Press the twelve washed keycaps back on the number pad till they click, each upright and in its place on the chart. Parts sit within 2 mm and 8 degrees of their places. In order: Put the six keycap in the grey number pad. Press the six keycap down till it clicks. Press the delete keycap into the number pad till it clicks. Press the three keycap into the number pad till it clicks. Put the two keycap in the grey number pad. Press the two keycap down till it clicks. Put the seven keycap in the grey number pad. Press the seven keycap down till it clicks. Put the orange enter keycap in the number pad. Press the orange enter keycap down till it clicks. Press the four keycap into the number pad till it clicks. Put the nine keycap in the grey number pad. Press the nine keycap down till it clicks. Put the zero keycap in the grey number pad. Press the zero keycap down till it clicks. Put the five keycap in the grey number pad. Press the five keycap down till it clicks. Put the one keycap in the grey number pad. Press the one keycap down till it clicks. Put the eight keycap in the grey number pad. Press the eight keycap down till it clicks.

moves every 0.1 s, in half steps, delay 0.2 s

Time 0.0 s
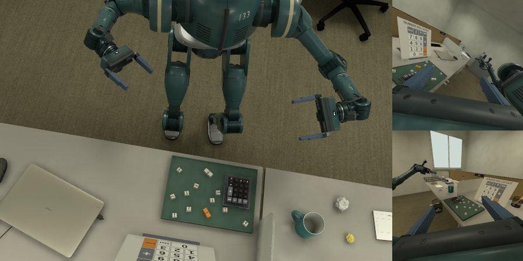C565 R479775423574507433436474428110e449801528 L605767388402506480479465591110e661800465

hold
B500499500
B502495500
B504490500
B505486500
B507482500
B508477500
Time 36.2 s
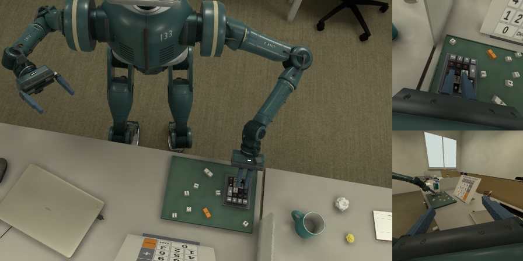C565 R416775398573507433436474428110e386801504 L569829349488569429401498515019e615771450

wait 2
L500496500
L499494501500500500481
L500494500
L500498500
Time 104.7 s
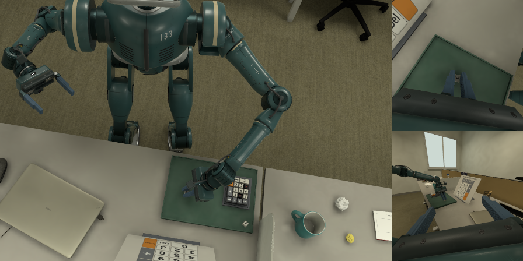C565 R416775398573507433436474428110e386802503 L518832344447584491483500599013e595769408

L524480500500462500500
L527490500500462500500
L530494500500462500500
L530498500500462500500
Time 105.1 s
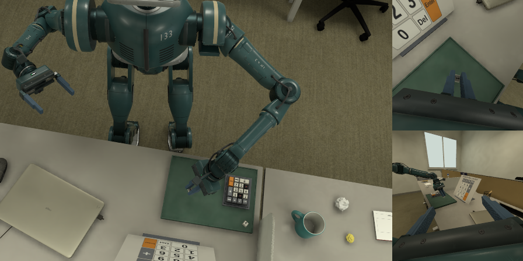C565 R416775398573507433436474428110e386802503 L523825344452584476456500590013e601765413

L528502501500462500500
L528502501500462500500
L530500500500460500500
L531500501500460500500
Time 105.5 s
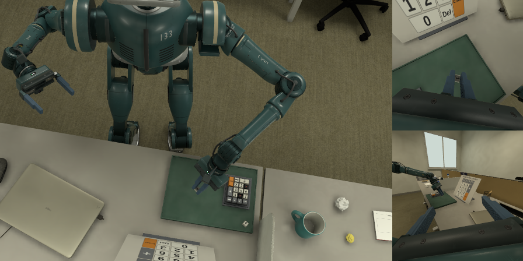C565 R416775398573507433436474428110e386802503 L529825344460584464433500574013e604764418

L531500501500462500500
L531500501500462500500
L530502503500462500500
L530502503500460500500
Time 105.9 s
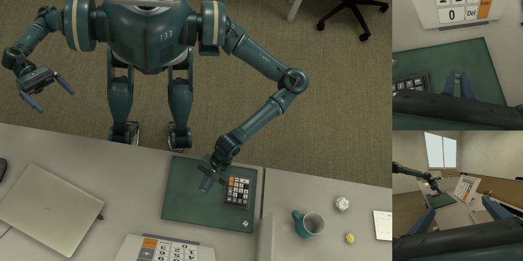C565 R416775398573507433436474428110e386802503 L536825344472584454414500551013e606764421

L530500503500460500500e500496500
L531500501501462499500
L530500503500462500500
L530500503500462500500
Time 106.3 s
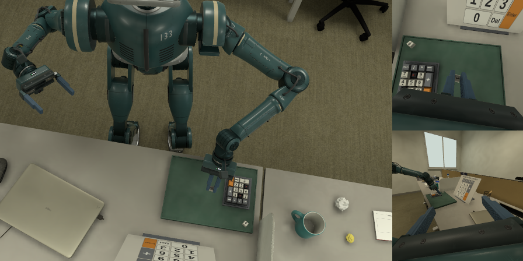C565 R416775398573507433436474428110e386802503 L542825345487584448403499523013e607764422

L531500504500462500500
L529502504500462500500
L529500504500462500500
L530500503500462500500
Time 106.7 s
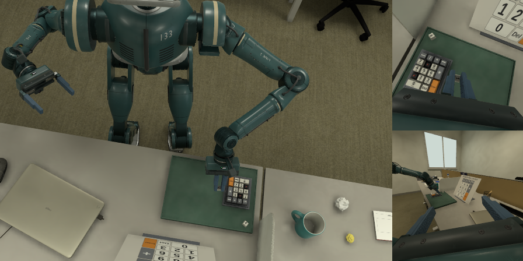C565 R416775398573507433436474428110e386802503 L549825345502584446400498494013e607765422

L531500504501462499500
L531500504501462499500
L529500504500462500500
L530500506500462500500
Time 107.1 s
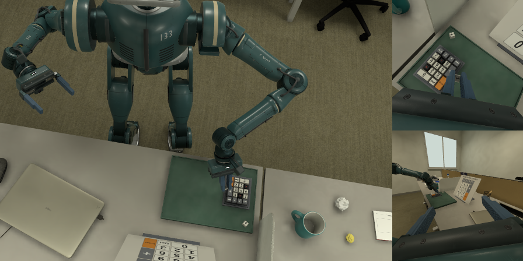C565 R416775398573507433436474428110e386802503 L556825346517585450406499466013e605766420

L530500506500462500500
L529500504500462500500
L529500504500462500500e491498486
L530500506500462500500
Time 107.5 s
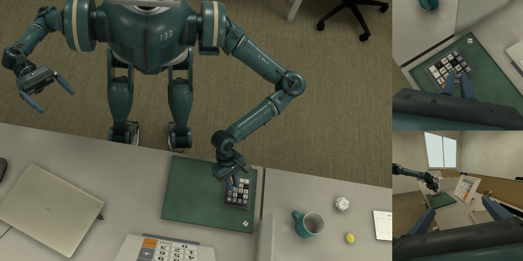C565 R416775398573507433436474428110e386802503 L563825347530585457420498440013e604768419

L530498506500462500500
L527500506500462500500
L527500506500462500500
L530502506500462500500
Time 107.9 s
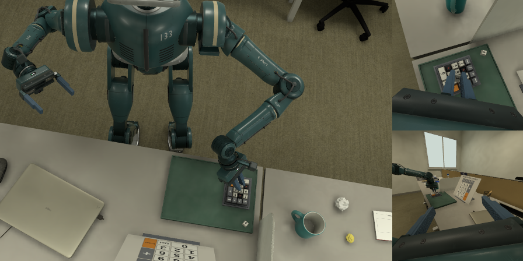C565 R416775398573507432436474428110e386802503 L570825348542585469444498417013e602768416

L526506504500462500500
L520510505500462500500
L514512505501464499500
L507510504500470500500
